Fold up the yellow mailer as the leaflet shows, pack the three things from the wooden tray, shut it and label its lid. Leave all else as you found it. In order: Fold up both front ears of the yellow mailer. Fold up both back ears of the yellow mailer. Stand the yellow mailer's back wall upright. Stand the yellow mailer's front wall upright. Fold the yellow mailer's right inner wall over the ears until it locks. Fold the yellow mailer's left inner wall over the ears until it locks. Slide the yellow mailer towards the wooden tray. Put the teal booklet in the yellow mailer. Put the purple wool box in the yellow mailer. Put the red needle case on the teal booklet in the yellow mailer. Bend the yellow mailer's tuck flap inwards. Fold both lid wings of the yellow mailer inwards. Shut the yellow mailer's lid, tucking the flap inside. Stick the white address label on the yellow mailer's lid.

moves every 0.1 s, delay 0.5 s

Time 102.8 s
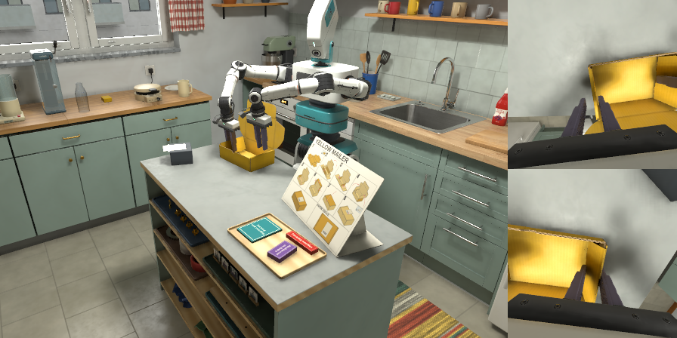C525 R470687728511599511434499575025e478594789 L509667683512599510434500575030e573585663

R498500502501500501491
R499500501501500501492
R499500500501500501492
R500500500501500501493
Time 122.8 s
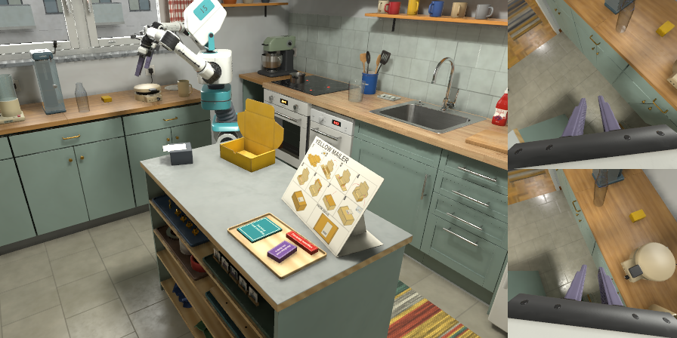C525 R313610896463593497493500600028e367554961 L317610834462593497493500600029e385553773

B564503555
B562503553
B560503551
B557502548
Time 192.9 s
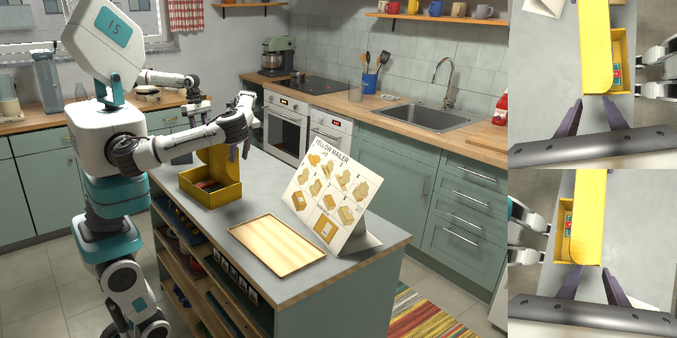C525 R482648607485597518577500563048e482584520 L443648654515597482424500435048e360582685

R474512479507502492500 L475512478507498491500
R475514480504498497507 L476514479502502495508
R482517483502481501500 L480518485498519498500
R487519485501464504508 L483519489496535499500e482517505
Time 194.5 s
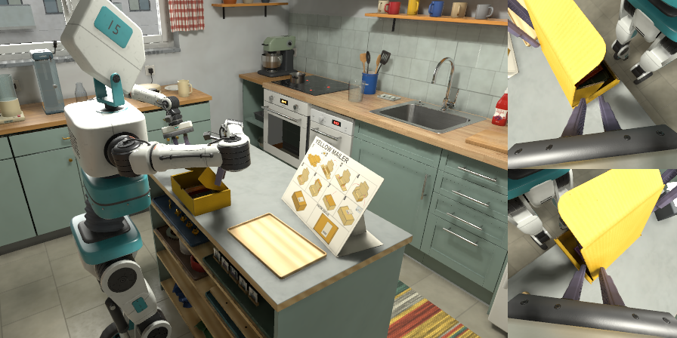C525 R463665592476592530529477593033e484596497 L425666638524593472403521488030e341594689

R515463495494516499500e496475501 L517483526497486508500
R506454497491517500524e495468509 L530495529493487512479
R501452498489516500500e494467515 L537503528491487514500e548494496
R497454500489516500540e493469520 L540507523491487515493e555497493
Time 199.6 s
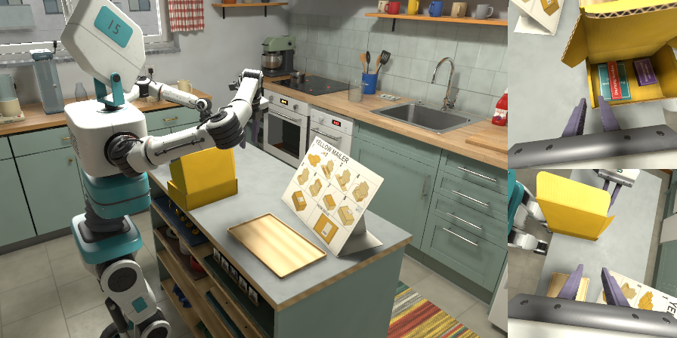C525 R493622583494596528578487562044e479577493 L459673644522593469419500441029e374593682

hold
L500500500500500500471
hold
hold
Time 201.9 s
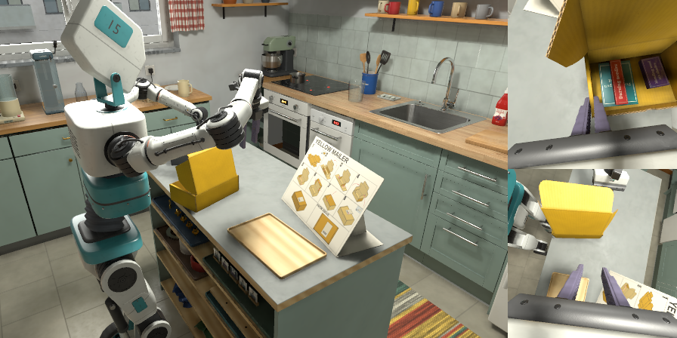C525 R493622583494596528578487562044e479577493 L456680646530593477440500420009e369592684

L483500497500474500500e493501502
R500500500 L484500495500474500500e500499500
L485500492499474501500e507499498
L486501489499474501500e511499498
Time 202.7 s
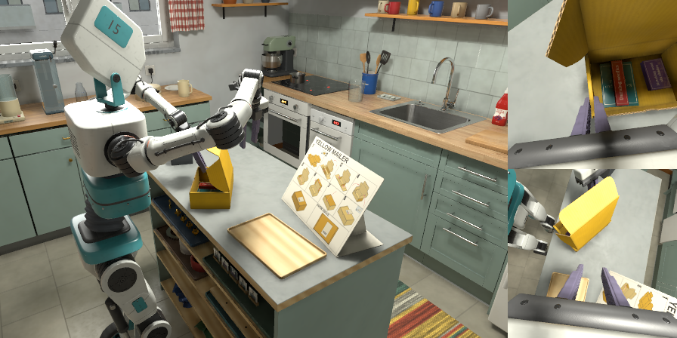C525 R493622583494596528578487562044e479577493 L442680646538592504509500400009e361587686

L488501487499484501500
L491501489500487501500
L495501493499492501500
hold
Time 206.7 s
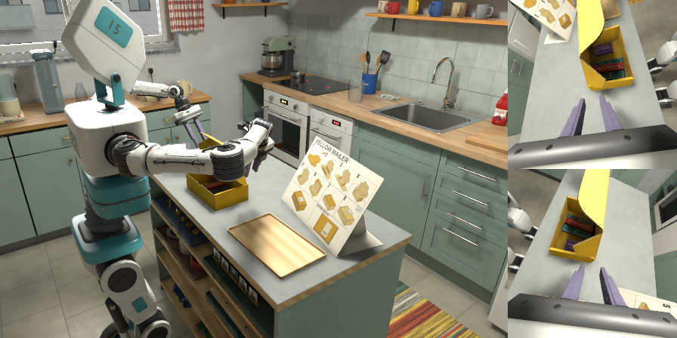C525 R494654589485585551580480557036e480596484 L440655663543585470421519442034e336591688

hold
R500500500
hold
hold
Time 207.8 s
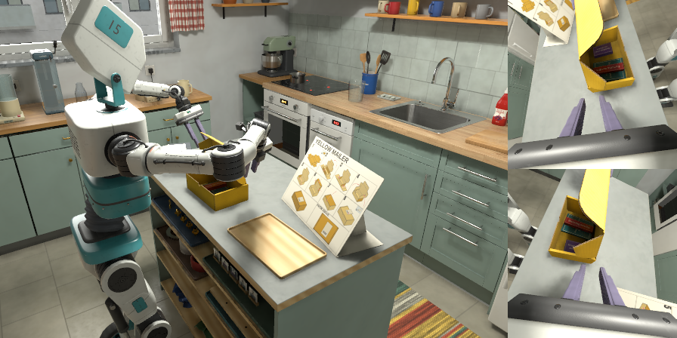C525 R489656587490586550580477555033e478595478 L437655660543585469420520443034e331592688

R467514526493502495500 L507521471
R470513533493502496500e519488574 L511524477
R472511536494502496500e510487579 L510526483
R472508537494501496500e502491577 L505517492
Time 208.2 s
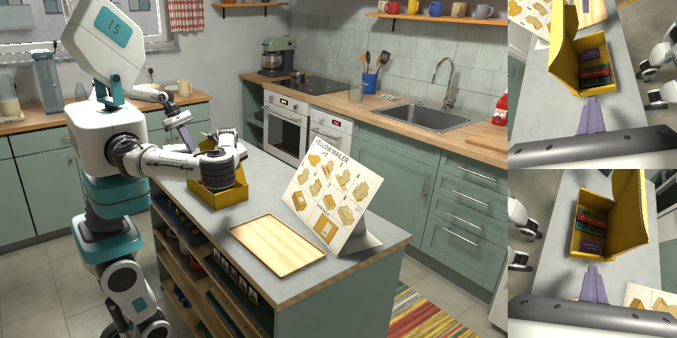C525 R472662579505588547581468550000e476595474 L429659647544585470421521443000e328594687

R474508538494501498500e495497572 L501506498
R479515536494500500500
R486525532494500503500 L500500500
R495536524493499507500 L501504500
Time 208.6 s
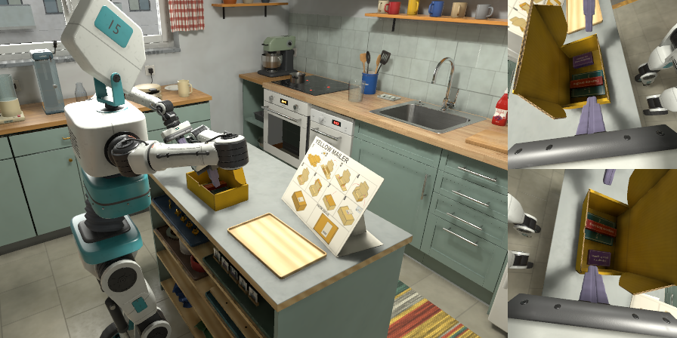C525 R458668591514591538580467551000e484589505 L432669635543585470420520443000e339593689

R502541516493499510500 L501507500
R504533508496499507500 L500507500
R502520504 L500505501
R501510502
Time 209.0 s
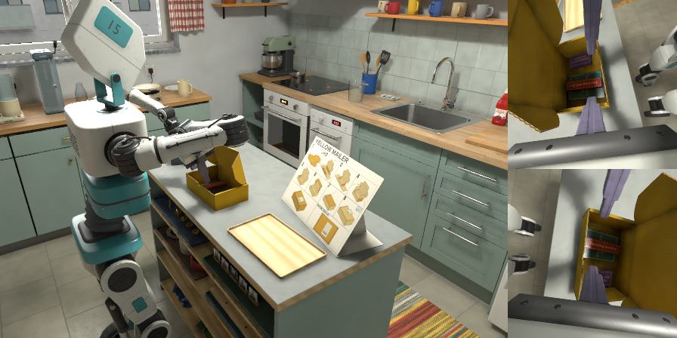C525 R448673607516594529579470553000e481591532 L433672634543585469420520443000e340593689

R501507502
hold
hold
R503501502
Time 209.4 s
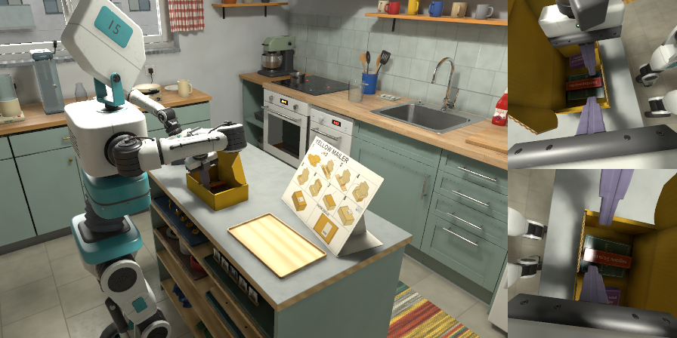C525 R448688613506598521581483556000e480600537 L433673634544585469420520443000e340594689

R505502503
R505502503
R504501502
R503498501
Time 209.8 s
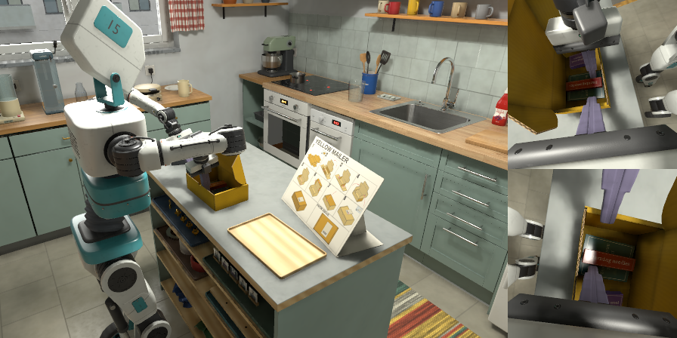C525 R448690614506598521581483556000e480601538 L433673634544584469420520443000e340594689

R501495499
R500492498
R499492497
R499495498
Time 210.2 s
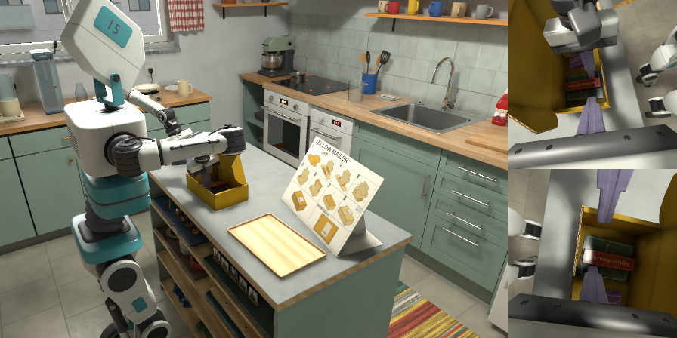C525 R449690614506597521581483556000e480602538 L433673634544584469420520443000e340594689

hold
R500500501
hold
hold
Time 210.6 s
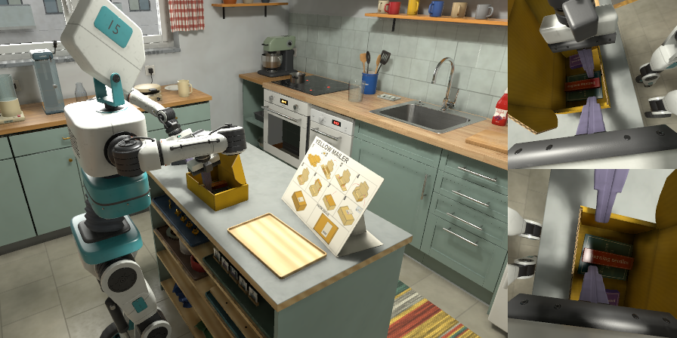C525 R450688614507597521581482556000e480600537 L433673634544584469420520443000e340594689

hold
hold
R501501501
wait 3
R496481493503500496500
R493462485507501491500e501471488 L499504501
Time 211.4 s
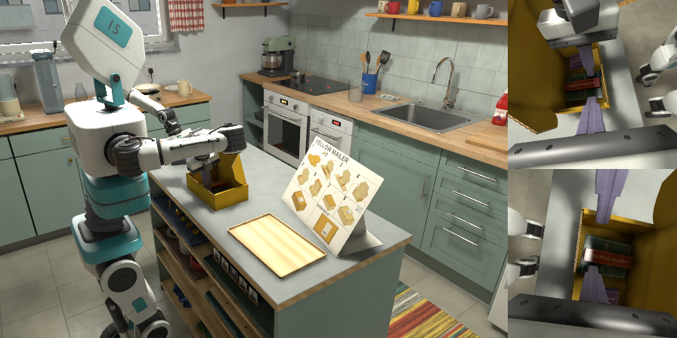C525 R449687614506597521581482556000e480600537 L433673634544584469420520443000e340594689

R500459476508501492500e503469475 L499499501
R509468470507500495500 L499491502
R519480464506500499500 L495481508
R525489460506499502510 L490474515500500500510
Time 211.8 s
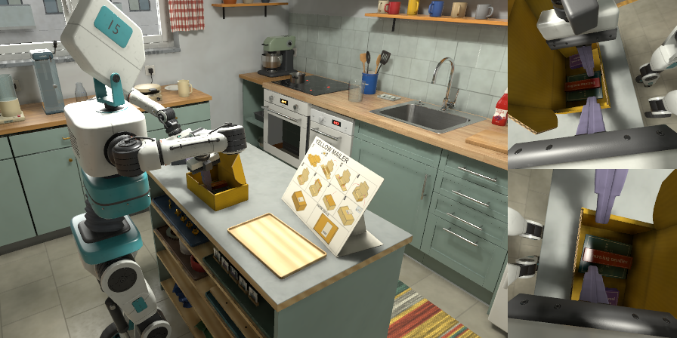C525 R449684613509597523581480555000e481598536 L433673634544584469420520443000e340594689

R528491460506499504507 L489473521500500500509
R530490462506499505510 L491477525500500500521
R532489464506499505500 L494481530
R534487469506498506519e476508432 L497484532500500500523
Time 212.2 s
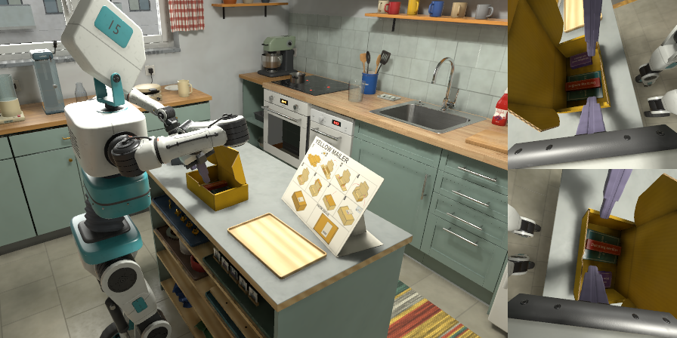C525 R452670600517592534579467552000e483589518 L432669636543585469420520443000e337594689

R538486482505497507500 L502488533501500500500
R542486496505496507519 L509492532501501500521e504494500
R544487508504495507500 L519496530501501499500
R543488516503495507504 L525499525502500498500
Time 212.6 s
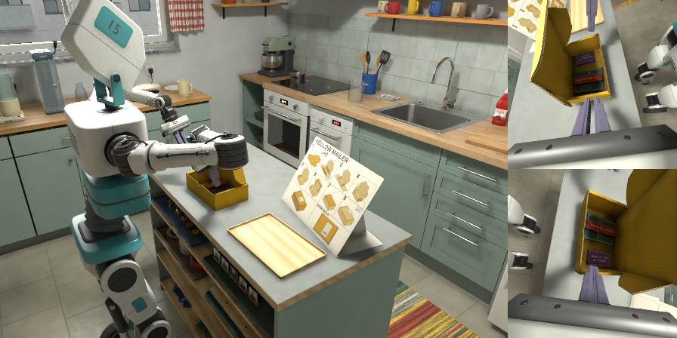C525 R465665583510589544580467550010e480593483 L428659646544584469421520443008e326595687

R531490522502495505500 L525501511502500498500
R518493524502496504500 L523500500
R509495517e507496516 L515500496501500499500
R504498509e503495508 L508500497
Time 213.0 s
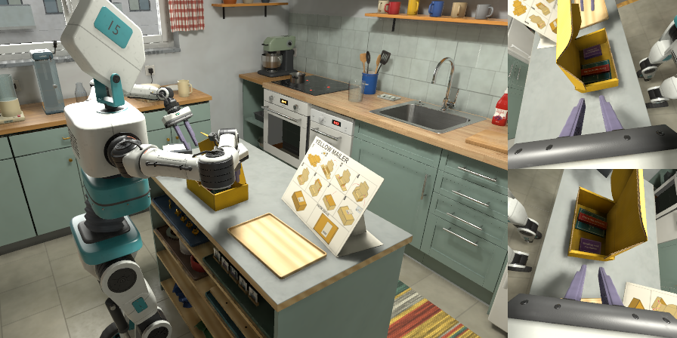C525 R482659580498586551581472552029e474596471 L432655660544584470420522444034e327593687

R502499504501500500500
hold
R500500500500500500500 L501500500
hold
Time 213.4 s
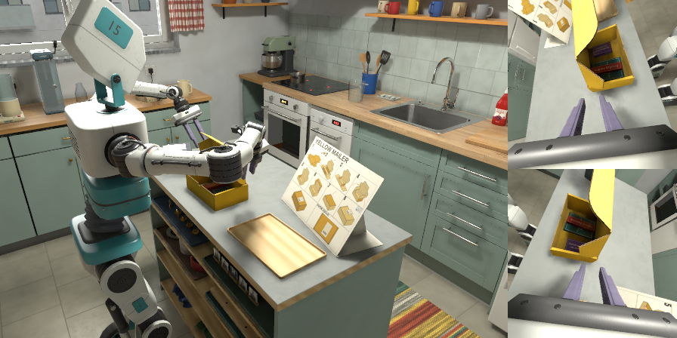C525 R492655589489584553580476556033e479595481 L441655662546584471420524445034e336591688

hold
hold
hold
hold
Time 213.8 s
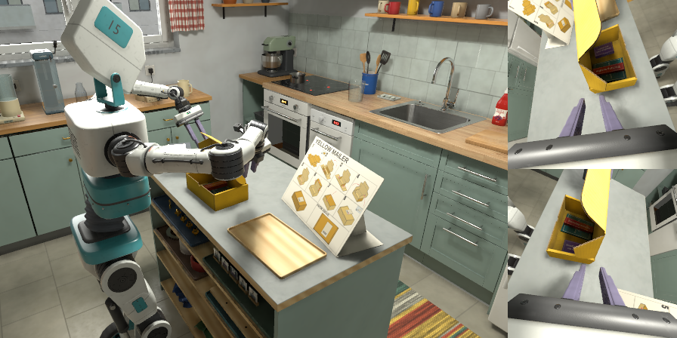C525 R492655590489584553579476556033e479595482 L442655662546584471421524444034e336591688

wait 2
R492500508500500500516 L505500493500500500509
R485500516500500500518 L511500486500500500515
R485500516 L510500486
R489501511500500500515 L505500488500500500517
R491501509 L504500488
R491500510500500500489 L505501487500500500496
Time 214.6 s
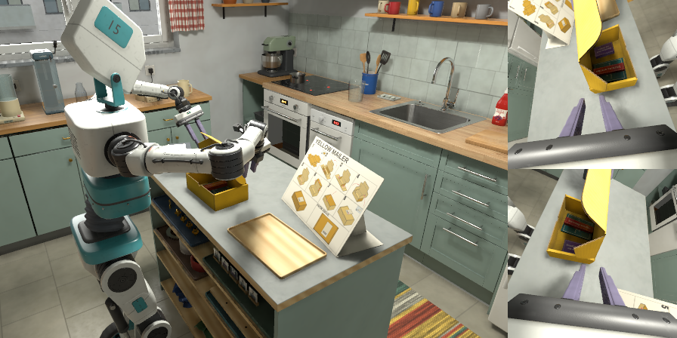C525 R492655590489584553580476555033e480594483 L442655662546584471421524444034e337590688

R491500511 L507501487
R491500511500500500496 L508501487500500500488
R492500511 L508500487
R492500511 L508500487500500499495
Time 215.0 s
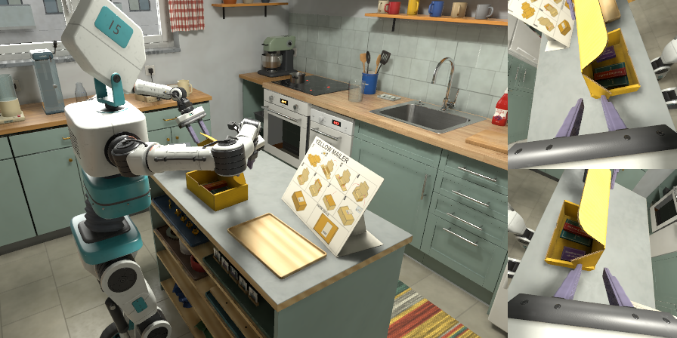C525 R486655596489584553579476556051e481593487 L445655656546584471421524444051e342589688

R493500510 L508500487
R495500508 L508499488
R497499506 L508499491499500500500
R498500504501500501497 L507499494
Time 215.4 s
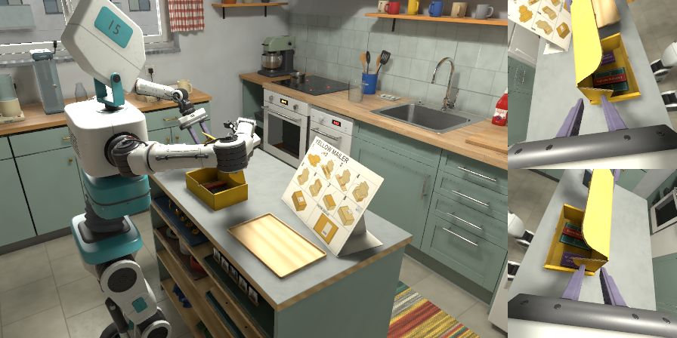C525 R483655600489584553580476556036e482593491 L448655650545584471420524445039e346588688

R499500502 L505500497
R500500501500500500497
L501500500
hold
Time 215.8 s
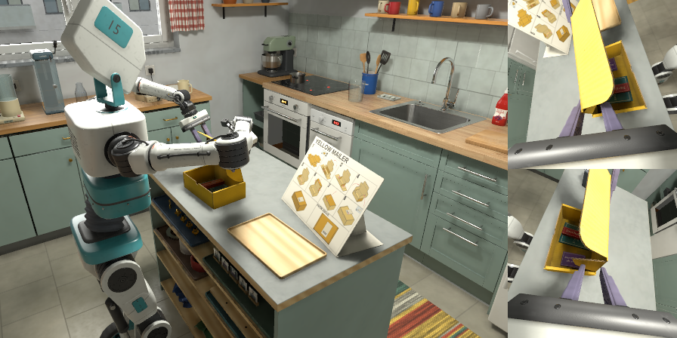C525 R481655604489584553579476556036e483592494 L452655645546584471420525445034e350586687

hold
hold
hold
R502500500500499501513
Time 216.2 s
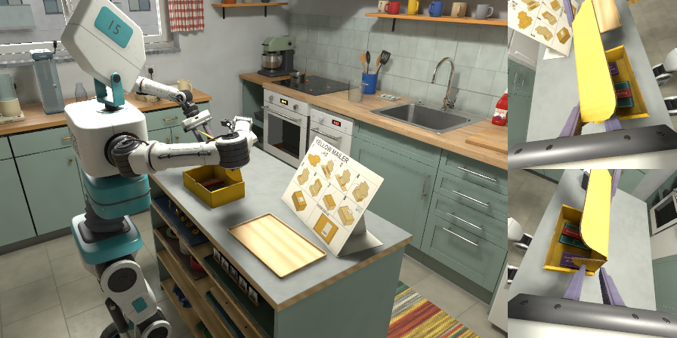C525 R480655605489584553580476555033e483592494 L453655644546584471420524445034e352586687

R505499500500498501500
R505499500
R503500500500499500511
R501500501
R499500502500500500492
R496500505
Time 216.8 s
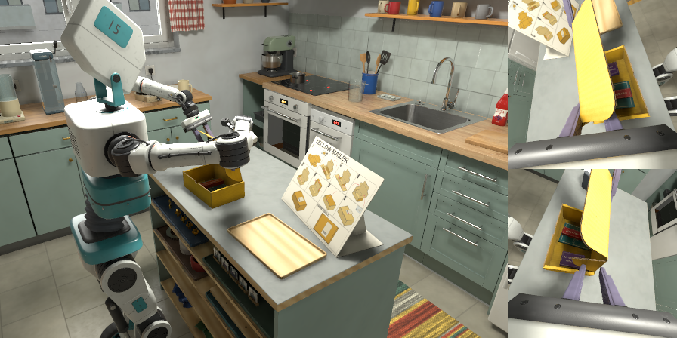C525 R481655605488584553579476556033e483593495 L453655644546584471420524444035e352586687

R494500508500500500494e501495509
R493500508
R493500507
R494501506
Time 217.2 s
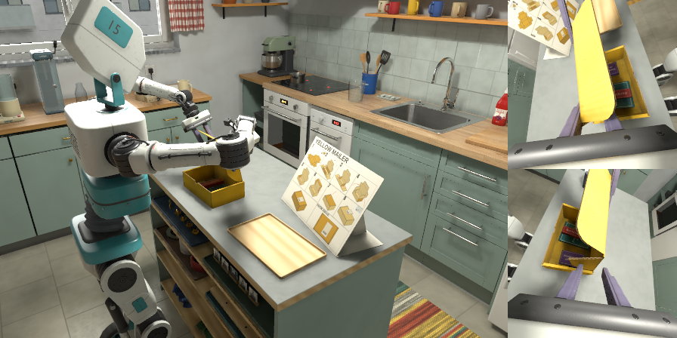C525 R482655605487584552579477557041e483593495 L453655644546584471420524444035e352586687

R496500506
R497500504 L500500500500500500497
L500500500500500500509
hold
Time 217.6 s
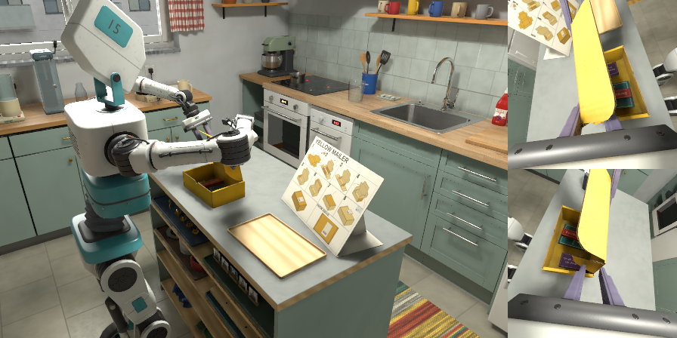C525 R480655608487584552578477557033e483591498 L453655644546584471420524444035e352586687

hold
hold
hold
hold
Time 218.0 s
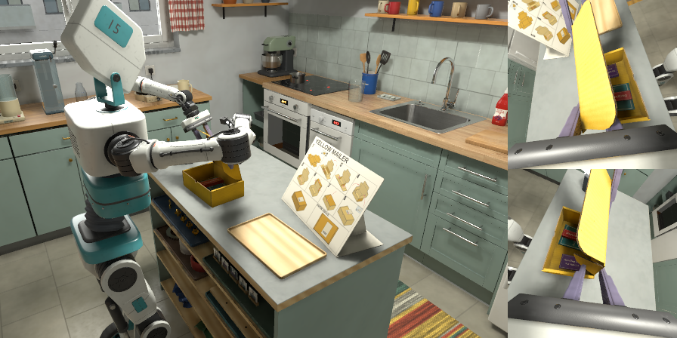C525 R478655610487584552579477557033e484591500 L453655644546584471420524445035e352586687

R498502498502501497500 L498501499503500497500
R495504496504501494500 L495503496505500494500
R493505494506500491500 L492505494507500491500
R492506494508500490500 L492507494508500490500e486498500
R491508494508500489500 L491508494508500489500
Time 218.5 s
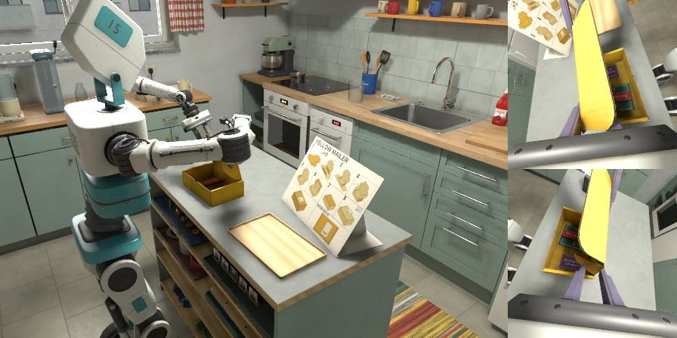C525 R478655610487584552578477557033e484591500 L453655644546584471420524444034e352586687

R491509494508500489500 L491509493508500489500
R491509495508499490500 L491510494508500490500
R492509495508499490500e498511488 L493510494507500491500
R494508496506500492500 L495510495506500493500
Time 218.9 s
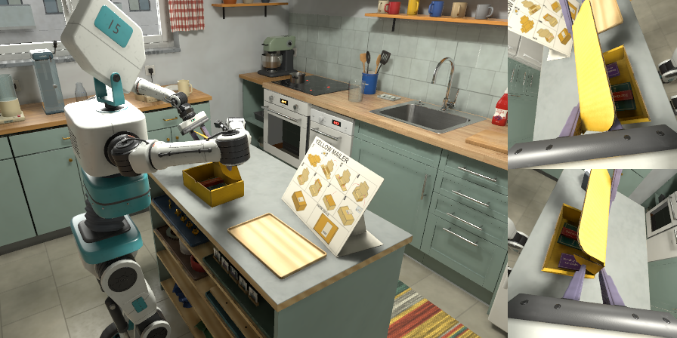C525 R476657608496581558576464555033e482591493 L451657642555581478424537447035e346586687

R495506497504500494500 L496508497505500495500
R498504499503500496500 L498506498503500497500
R499502499
R499501500
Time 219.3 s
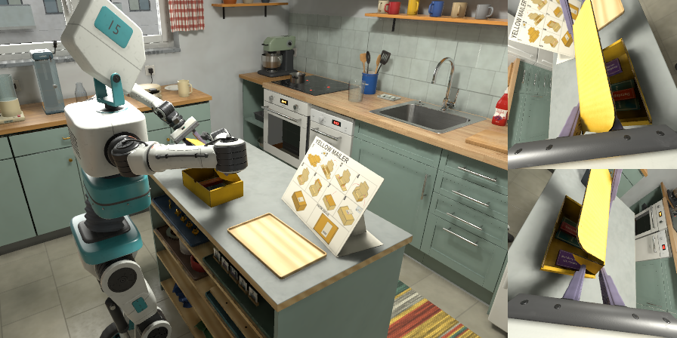C525 R472660605508573568568446549033e481595487 L447660640568572487432555452035e341591689

L500503500500500501500
hold
L500503500
hold
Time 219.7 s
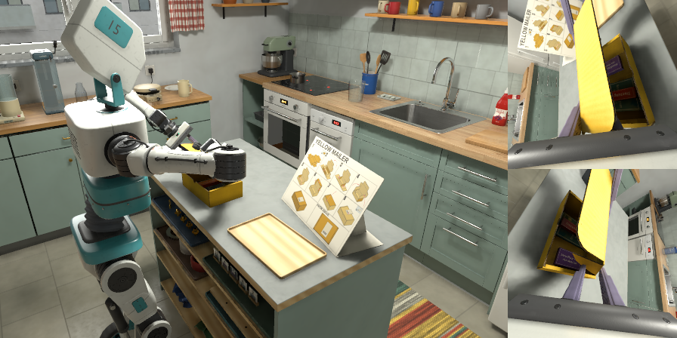C525 R471662604515567572563437546033e481599485 L446662638574567491437564456035e339596689

hold
R503500497500500500505
R506499493501500500507
R508497489
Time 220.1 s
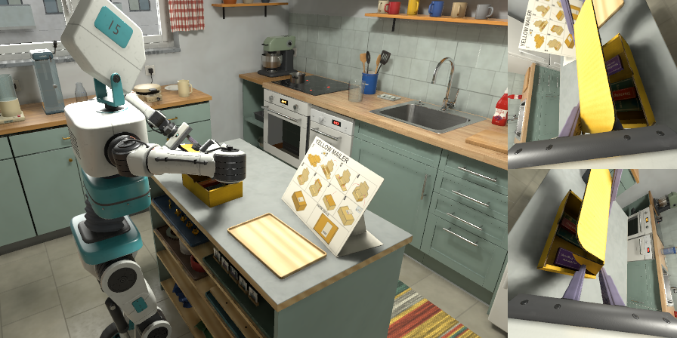C525 R470662604515568572563437546033e481599485 L446662638574566492437564456035e339596689

R509494485499500500511
R509487476497500501500
R509479469494501503508
R504473477487502506500e493472494
R498469490480502510506e503459522
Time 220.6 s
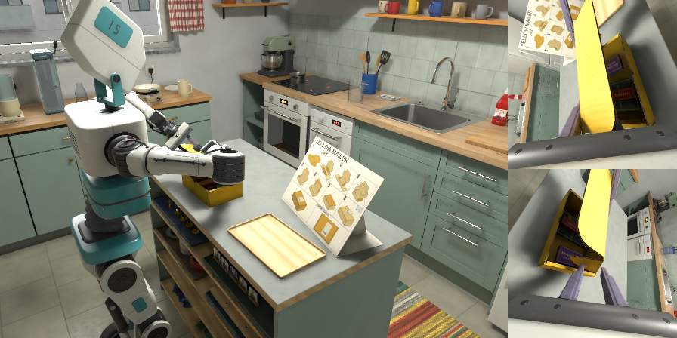C525 R472662601515567573563437545040e479599481 L446662638574566492437564456035e339596689

R495467497476502511500e507457539
R492466499475502512509e506460547
R487468505475503512500
R482472513476504510508
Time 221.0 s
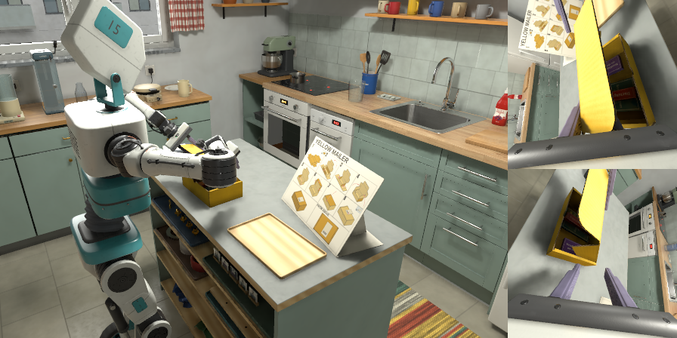C525 R476654590512575565567445550059e475592473 L446662638574566492437564456035e339596689

R476483524480504507500
R472495532485504505506
R471503535489504503500
R472506536492504501500
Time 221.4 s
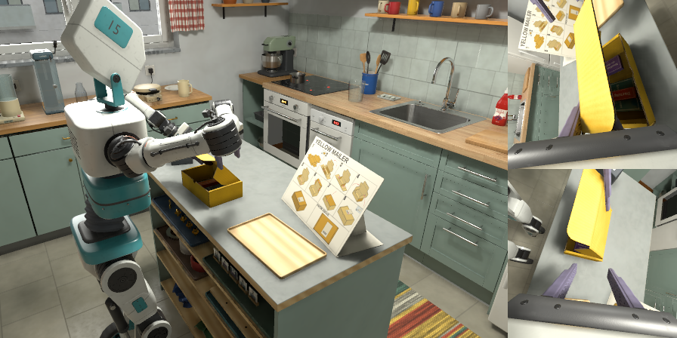C525 R472639590499594535576478561074e477575492 L446662638574567491437564456035e340596689

R476509534496502501500e486497546
R480512531499501500500
R487510521500500500500
R493506512
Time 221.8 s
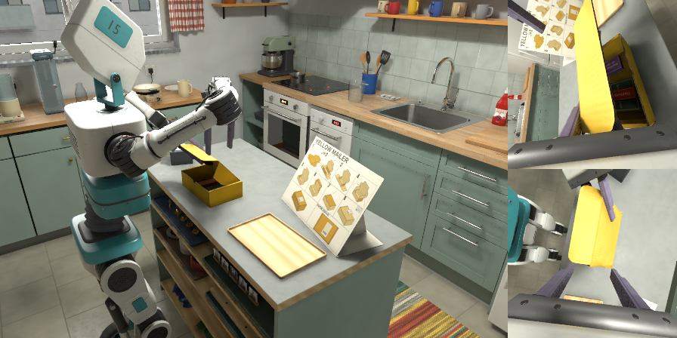C525 R461636603491599511580501559088e475567521 L446662638574567491437564456035e340596689

R498502505
R499501502
hold
hold
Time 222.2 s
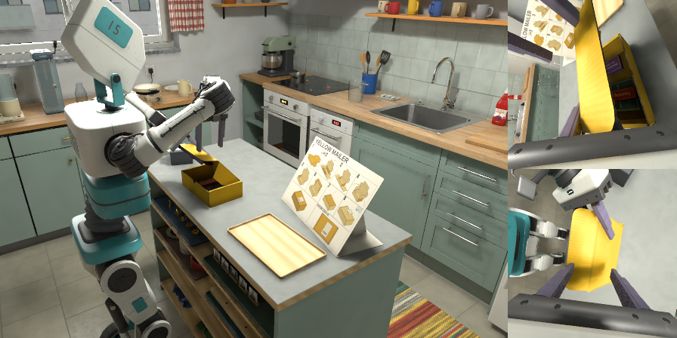C525 R452640615491599506582504558088e470567538 L446662638574567491437564456035e340596689

R500505500
R499510501500499500500 L499502501500500501515
R498511500
R498510499 L499502501500500501533
R498508499 L497503499499501500500
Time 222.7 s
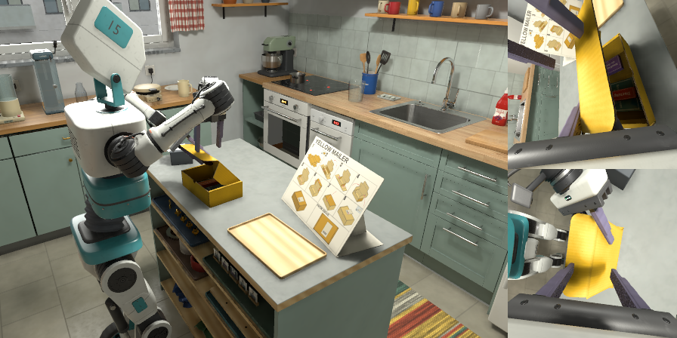C525 R451640617491599506582504558088e470567539 L446662638574567491437564456035e340596689

R499507499 L494502496498503499538
R499506499 L491501494496505498500
R499505499 L490500493495506497500e477511498
R499503499 L491499494494506496500
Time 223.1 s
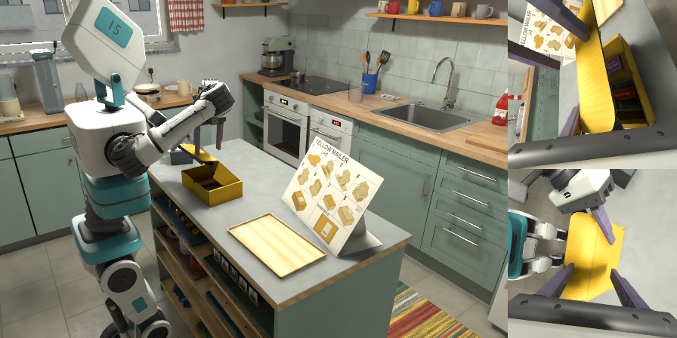C525 R450644617491599506581504559088e470569539 L446662638574567491437564456036e339596689

L491499495495505496500
L491499502497503498500
R500501500 L489500510
L486500521e468506491
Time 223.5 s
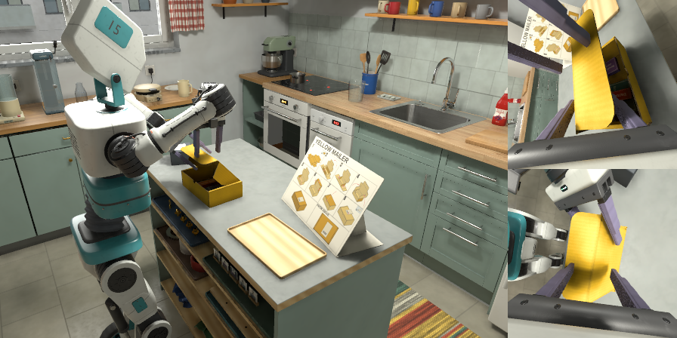C525 R450647616491599506581504559088e471569539 L442663636575564484436564457084e332599689

L480501529e459511485
L476500535e454512480
L474500537
L479499534500501500500
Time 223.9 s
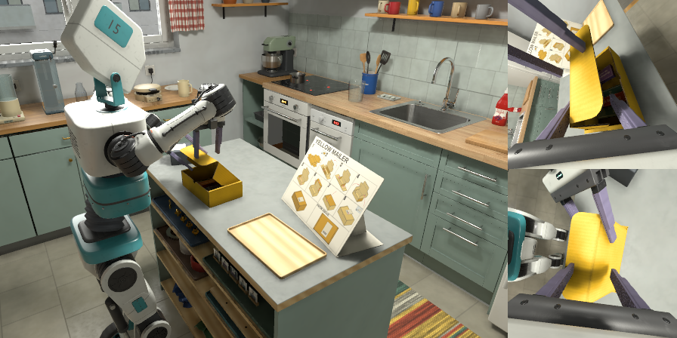C525 R450647616491599506581504558088e471569539 L438663636576560476436564457084e323601687

L485498529
L492498519
L497498510
hold
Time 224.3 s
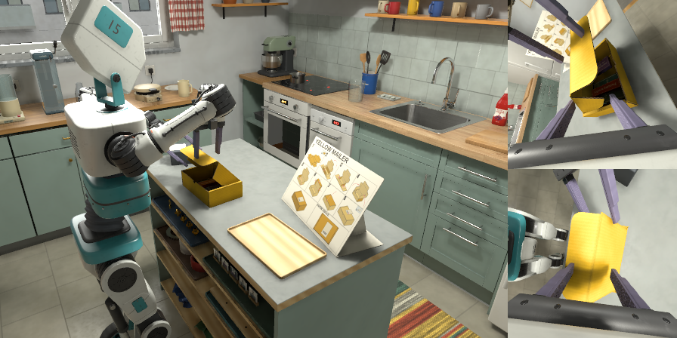C525 R450647616491599506581504558088e471570539 L429663649576560476437564456084e304606679

hold
L500501500
hold
L502501501500500502480
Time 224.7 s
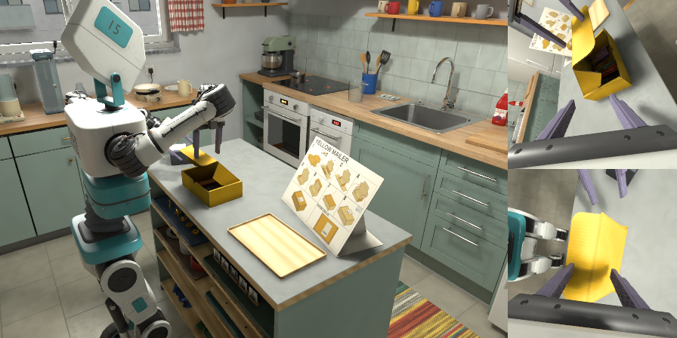C525 R450647616491599506581504558088e471570539 L424662660576560476436564457084e298607675

L512501504499502512500
L522502508498504522460
L528501511498505527460
L528500511498504529460e582470524
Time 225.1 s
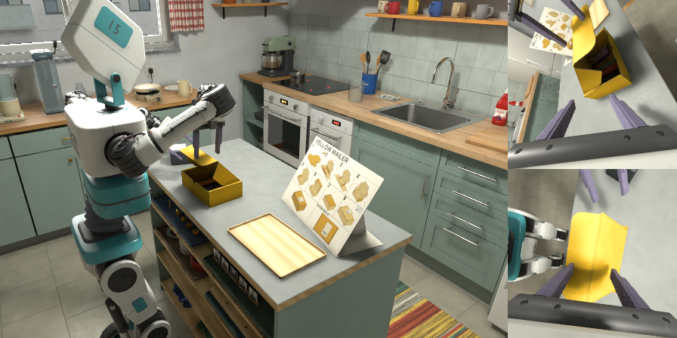C525 R450647616491599506581504558088e471569539 L423662660576560476436564457084e298607675

L527499510498504529476e586469513
L528499508498504528464e588473501
L532502502498501526500
L537505495498497524496
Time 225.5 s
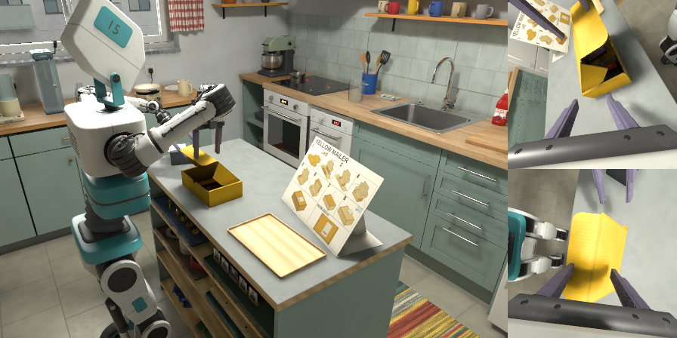C525 R450647616491599506581504558088e471569539 L431663663556578470419542459046e319600686

L539511486499493519500
L539515480500491514495
L537518476500490510500
L536520473500490508500
